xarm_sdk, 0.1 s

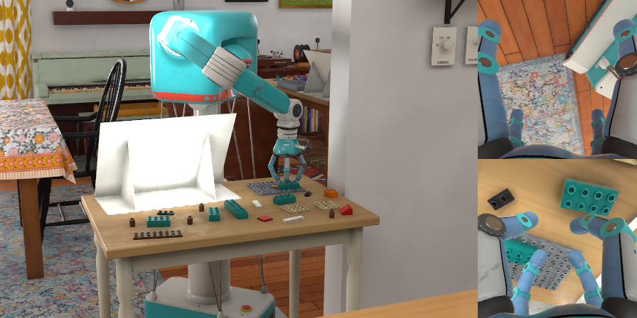R 389 -234 808, 0 -1 -100, -94 -35 1, 47, tips 0 -34 122, 26 0 121, 0 26 121, -26 0 121. L -131 349 477, 7 -3 -100, 97 -22 8, 126, tips 0 73 123, 73 0 123, 0 -73 123, -73 0 123. Base. Camera 1049 -2120 1339, -39 89 -23, 92 40 0
right.set_servo_cartesian([388.6, -234.4, 807.9, 179.7, -0.2, -69.5])
right.set_gripper_position(317)
right.move_thumb(0.0, -34.5, 122.3)
right.move_index(26.0, 0.0, 121.2)
right.move_middle(0.0, 25.9, 121.3)
right.move_ring(-26.0, 0.0, 121.0)
left.set_servo_cartesian([-131.0, 349.1, 476.5, 175.7, 0.9, 77.1])
left.set_gripper_position(850)
left.move_thumb(0.0, 72.7, 123.1)
left.move_index(72.8, 0.0, 123.1)
left.move_middle(0.0, -72.8, 123.1)
left.move_ring(-72.8, 0.0, 123.1)
base.move(0.0, 0.0, 0.0)

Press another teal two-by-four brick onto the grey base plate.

right.set_servo_cartesian([392.1, -247.1, 806.8, 179.7, -0.2, -73.0])
right.set_gripper_position(319)
right.move_thumb(0.0, -34.5, 123.3)
right.move_index(35.0, 0.0, 123.2)
right.move_middle(0.0, 34.9, 123.4)
right.move_ring(-35.0, 0.0, 123.0)
left.set_servo_cartesian([-131.1, 349.0, 476.7, 175.7, 0.9, 77.1])
